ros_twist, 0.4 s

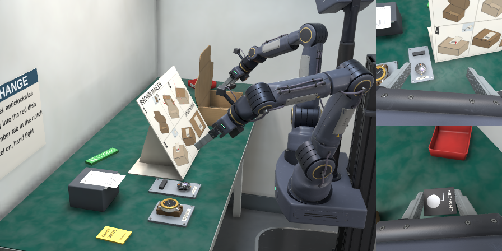R 409 -501 64, 60 -29 -75, -47 -88 -4, 58. L 412 385 170, 66 -27 -70, -37 -93 0, 110. Base. Camera 282 1705 766, 13 -91 -39, -99 -15 0

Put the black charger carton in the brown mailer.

right_twist: {linear: {x: 0.023, y: -0.045, z: 0.000}, angular: {x: 0.01, y: -0.01, z: 0.05}}
right_gripper: {position: 0.053}
left_twist: {linear: {x: 0.000, y: 0.000, z: 0.000}, angular: {x: 0.00, y: 0.00, z: 0.00}}
left_gripper: {position: 0.110}
cmd_vel: {linear: {x: 0.009, y: 0.072}, angular: {z: -0.058}}
